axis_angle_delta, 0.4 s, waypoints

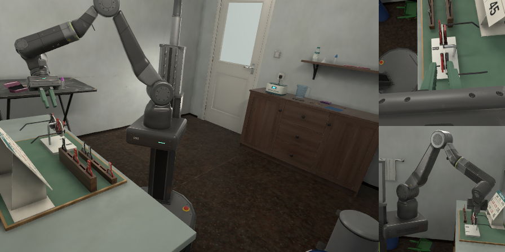R 350 -377 988, 34 52 -78, 83 -55 0, 18. Camera 1190 300 1311, -93 -11 -35, -16 98 12

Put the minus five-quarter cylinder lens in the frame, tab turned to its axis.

position: -0.6 -1.0 5.2; rotation: 0.08 -0.92 0.38 0.1; gripper: 1.8
